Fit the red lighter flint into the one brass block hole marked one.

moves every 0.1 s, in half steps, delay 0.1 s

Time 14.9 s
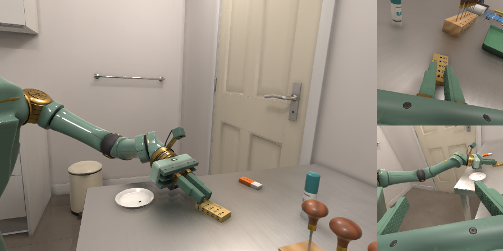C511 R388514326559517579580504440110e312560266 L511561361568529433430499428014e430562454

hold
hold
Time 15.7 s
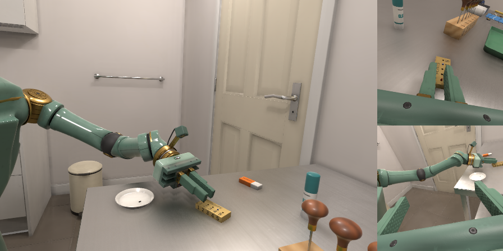C511 R388514326559517579580504440110e312560266 L513560362568529433430499428014e430561453

L495504504
L495504504
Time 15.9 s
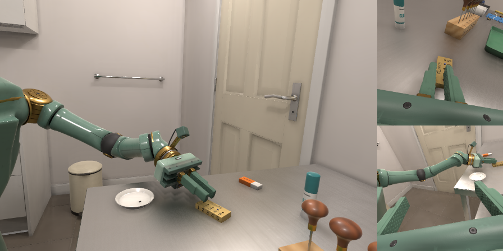C511 R388514326559517579580504440110e312560266 L513561363568529433430499428014e430561454

hold
hold
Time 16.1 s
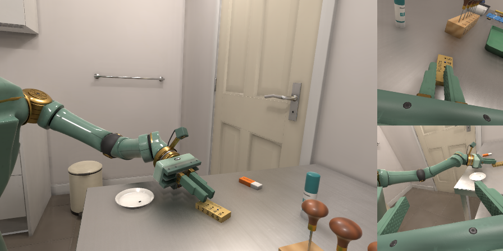C511 R388514326559517579580504440110e312560266 L512561363568529433430499428014e430562454

L497500499
L497502499
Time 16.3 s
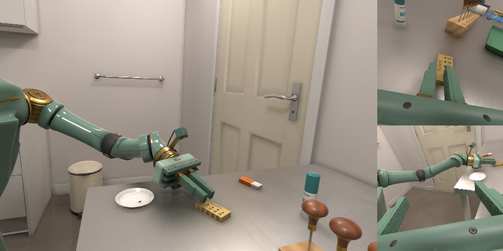C511 R388514326559517579580504440110e312560266 L512561363568529433430499428014e430562454

hold
hold
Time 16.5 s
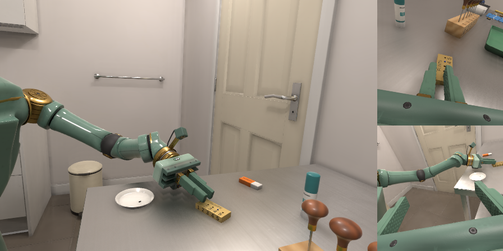C511 R388514326559517579580504440110e312560266 L512561363569529433430499428014e430562454

L500494500502500499503
L498482501502500499509
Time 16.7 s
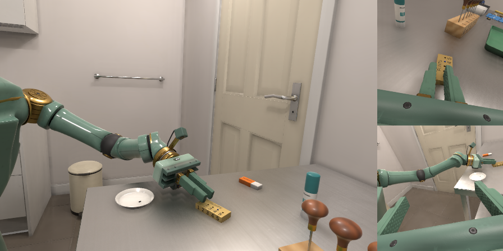C511 R388514326559517579580504440110e312560266 L512561363569529433430499428014e430562454

L491464499
L483452500500500500508
